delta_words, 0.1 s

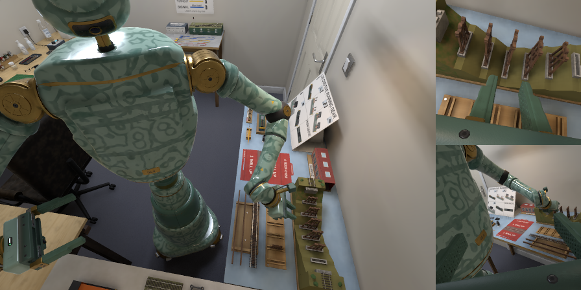R -356 468 176, 84 7 54, 54 5 -84, 110. L 262 768 305, 70 70 -11, -16 0 -99, 28. Base. Camera 1726, -2 76 65, 100 3 0

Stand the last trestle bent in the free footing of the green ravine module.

R right 0 L left 31 down 19 near 40 tipaway 0 B500500500
